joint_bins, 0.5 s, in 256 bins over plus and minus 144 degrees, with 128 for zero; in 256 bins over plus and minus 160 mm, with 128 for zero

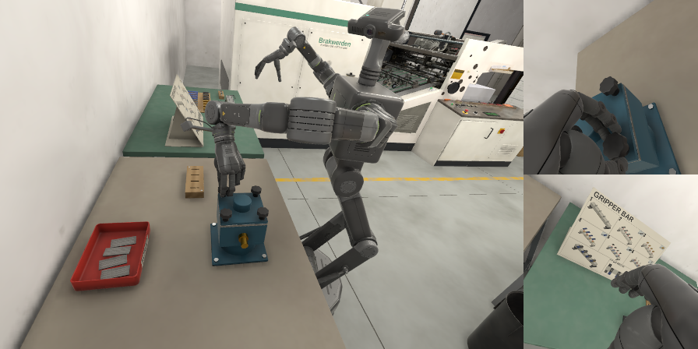R joints 128 91 -90 125 -89 91 -146, 333 -385 365, 0 0 -100, 100 0 0, 96, tips 15 -12 123, 21 106 124, 4 106 125, -13 107 122, -28 104 102. L joints 108 43 -118 93 91 -109 161, 443 339 184, 0 0 -100, 44 -90 0, 27, tips 15 -25 125, 24 -67 126, 6 -67 126, -10 -41 66, -21 -39 59. Torso joints 390. Base. Camera 374 945 641, -5 -84 -54, -99 -2 13

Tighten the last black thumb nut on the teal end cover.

128 128 128 128 128 128 128 255 128 128 128 128 128 128 128 128 128 128 128 128 128 128 128 132 134 125 142 113 136 107 25 130 111 122 128 137 126 128 137 124 128 128 124 128 127 125 128 128 128 128
